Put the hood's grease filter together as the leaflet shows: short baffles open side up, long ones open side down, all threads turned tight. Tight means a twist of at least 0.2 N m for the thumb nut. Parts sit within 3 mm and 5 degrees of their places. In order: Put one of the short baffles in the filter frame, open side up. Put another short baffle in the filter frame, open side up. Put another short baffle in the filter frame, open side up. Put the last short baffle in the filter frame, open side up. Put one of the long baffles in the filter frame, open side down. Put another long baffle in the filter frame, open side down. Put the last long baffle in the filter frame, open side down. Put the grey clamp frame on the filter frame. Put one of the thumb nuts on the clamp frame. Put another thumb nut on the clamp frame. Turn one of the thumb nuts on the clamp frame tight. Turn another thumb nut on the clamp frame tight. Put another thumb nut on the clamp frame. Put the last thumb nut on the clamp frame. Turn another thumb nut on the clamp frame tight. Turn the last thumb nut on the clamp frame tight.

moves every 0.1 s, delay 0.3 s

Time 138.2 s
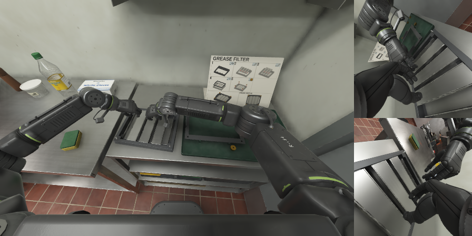C551 R475623351505594535401500515029t513518605i520559605m505559605r491534556l482533550e562577308 L448615350496594534401500489026t513480605i520441605m506441605r491467556l482467550e384576272 E500550

R588499499 L565506506501506499500
R591499499500499500500 L566506506501506500500
R590499498t500499500 L566506506501506500500
R589499498499499500500e552485459 L566506507500506500500
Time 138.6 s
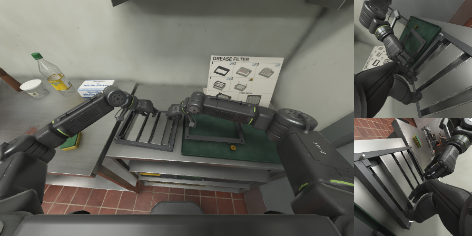C551 R501623351504594535401500513024t513521604i520558605m505558605r492534555l483533550e585575301 L467617352498594534400500494027t513480605i520441605m506441605r491466556l482467550e394582283 E500550

R586499499499499500500e545486459 L565506507500506500500
R585499500e539486460 L565506506500506500500
R584499500500499500500 L562506506501505500500
R584499500500499499500 L558507505501505499500
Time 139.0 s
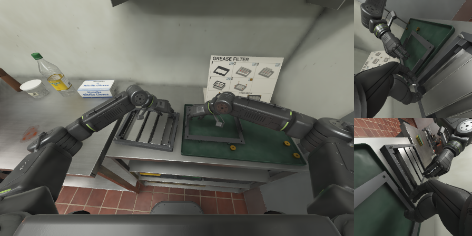C551 R528623350504594535401500512026t512520604i520558606m505558606r492534556l483533550e604572289 L487619354500594534400500501027t513480605i520441605m506441605r491466556l482467550e407586293 E500550

R583499499500499499500 L549510505501504499500
R583499499 L538514503501504499500
R581498499500499500500 L524515502
R578500499 L512514500
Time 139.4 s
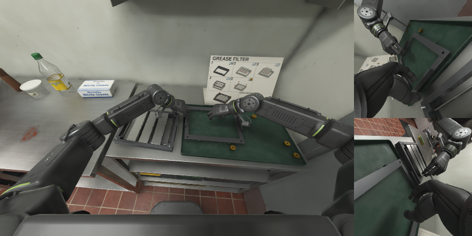C551 R551623351503594534401499511026t512520604i520558606m505558606r492534556l483533550e616568276 L504621356501594534400499506027t513480605i520441605m506441605r491466556l482467550e423587300 E500550

R567504499 L504509499
R552509499500499499500 L500505499
R533512499 L499502499500500500500
R517512499e499500502
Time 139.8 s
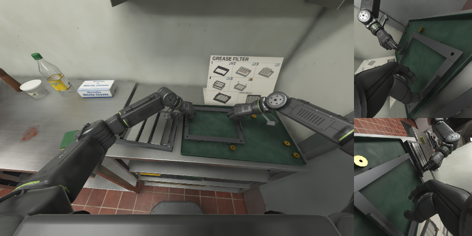C551 R579623351503594534401499510026t512520604i520558606m505558606r492534556l483533550e621566267 L514626358503594534400500509027t513480605i520441605m506441605r491466556l482467550e431589302 E500550

R506509499e498500503 Le501496502
hold
hold
hold
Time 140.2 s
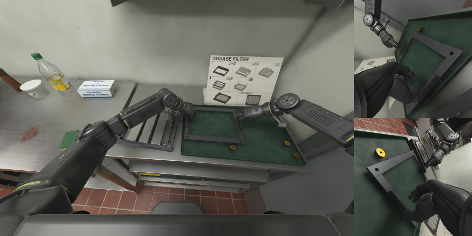C551 R590626350503594534400500509026t512520604i520558606m505558606r492534556l483533550e622567265 L515627358503594534400500509027t513480605i520441605m506441605r491466556l482467550e432590302 E500550

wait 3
R498499499 L498499499
R496499499 L497499499
hold
hold
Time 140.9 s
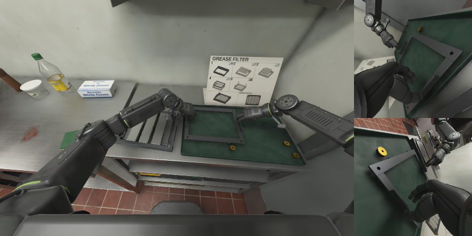C551 R591628350503594534400500509026t512520604i520558606m505558606r492534556l483533550e622567265 L515628358503594534400500509027t513480605i520441605m506441605r491466556l482467550e432589302 E500550

hold
hold
R498502499 L497503499
R497507499 L496507500
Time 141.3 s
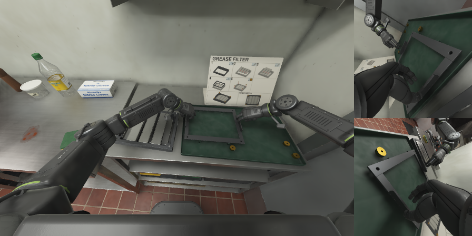C551 R590628350503594534400500509026t512520604i520558606m505558606r492534556l483533550e622567265 L514628358503594534400500509027t513480605i520441605m506441605r491466556l482467550e431589302 E500550

R496512499 L496512500
R497516499500501500500 L496515500
R498515499 L498515500
R498512499 L498513499500501500500
R499508499 L499508499
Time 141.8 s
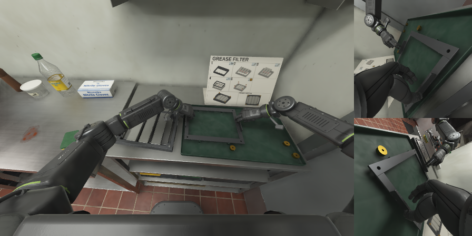C551 R589630351503594534400500509026t512520604i520558606m505558606r492534556l483533550e621568265 L514630358503594534400500509027t513480605i520441605m506441605r491466556l482467550e431590302 E500550

hold
hold
Rt500503500i500495499m500496499 Lt500496500i500503500m500502500
Rt500505500i500493499m500494499 Lt500494500i500505500m500505500
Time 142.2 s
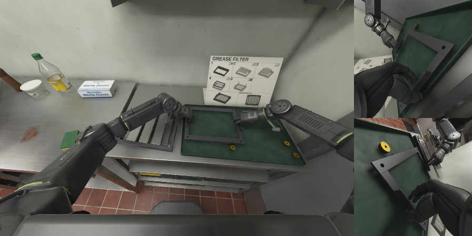C551 R589634351503594534401500510026t512520604i520558606m505558606r492534556l483533550e620569266 L513634358503594534401500510027t513480605i520441605m506441605r491466556l482467550e432591301 E500550

Rm500494500
Rt500504500i500501500m500495500 Lt500495500i500505500m500505500
Rt500504500i500503500m500496500 Lt500495500i500505500m500505500
Rt500504500m500495500 Lt500495500i500505500m500505500
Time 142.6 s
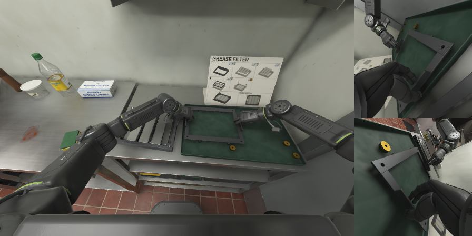C551 R589635351504594534401500510018t512523604i520554605m505554605r492534556l483533550e620570266 L513634358503594534401500510020t513477605i520445605m506444605r491466556l482467550e432592301 E500550

Rt500504500m500495500 Lt500495500i500505500m500505500
Rt500504500m500495500 Lt500495500i500505500m500505500
Rt500504500i500501500m500495500 Lt500495500i500505500m500505500
Rt500504500m501500500 Lt500494500i500503500m500505500
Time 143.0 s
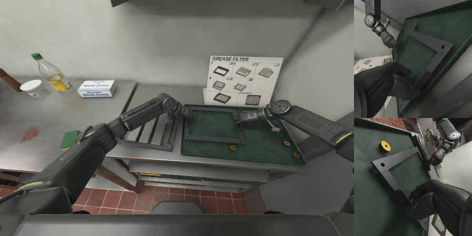C551 R589635351504594534401500510012t513527604i520555605m505549605r492534556l483533550e620570266 L513634358503594534401500510008t513471605i520450605m506450605r491466556l482467550e432592301 E500550

Rt500504500m500500499 Lt500495498i499503499m499502499
R499499499t500503499i500499500m500496498r500500499 Lt501487494i498507497m499506496r500500498l500499498
Rt501510496i499495499m499491496r500500498l500500498 Lt502479490i498511495m499509494l501500498
Rt502518492i499491498m499488495r500500497 Lt503478489i498511495m499510494r500500497
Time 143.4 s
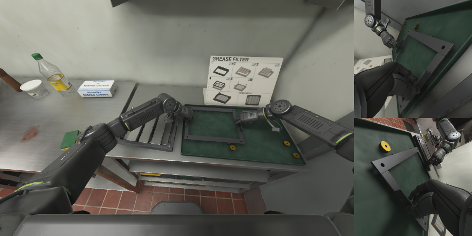C551 R589634351504594534401500510008t513531605i520556605m505547606r492534556l483533550e620570266 L513634358503594534401500510002t513468606i520453606m506453606r491466556l482467550e432592301 E500550

Rt502520490i499491497m499487493l500500498 Lt503478490i498511495m499510495l501500498
Rt502520491r500500498l500500498 L499499498r500500498
R499497498t502518492i500497499m499486493r500500498 L499498498r500500498l500500498
R499493498t502518492r500500498l501500498 L499494498r500500498l500500498
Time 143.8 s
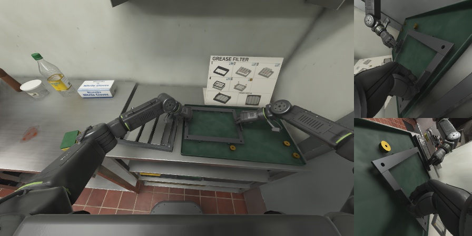C551 R589635351504594534401500510002t513534604i519550604m505546606r492534554l482533549e620570266 L513634358503594534401500510000t513466604i521454605m505454605r492466553l482467548e432592301 E500550

R499486499r500500498 L499487499
R498476499 L499476499r500500498l500499498
R495467499r500500498l500500498 L496467499
R485465497 L485466498
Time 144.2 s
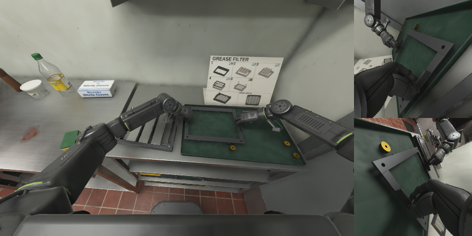C551 R589634350503594534401500510000t512534604i519548603m503546606r492534552l482533547e620569266 L513634358503594534401500510000t513467604i521454605m505454605r492466551l482467546e431592301 E500550

R472469496 L472470497r500499498l500499499
R456480494500501500500t504519491r500501498l500501499 L456480496500501500500
R443488494 L444489496
R433495493e493499516 L434495496
